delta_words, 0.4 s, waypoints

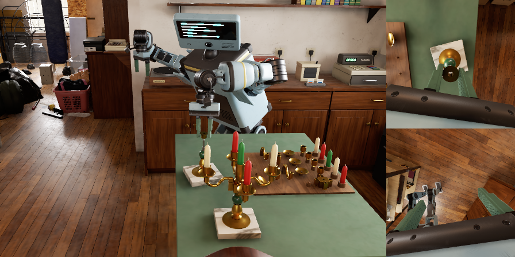R -296 468 2028, 0 100 0, -63 0 78, 110. L 48 517 1208, -1 98 -21, -99 3 16, 30. Base. Camera 702, 0 38 93, 100 -1 0

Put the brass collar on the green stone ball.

L down 24 close 30 B500500500
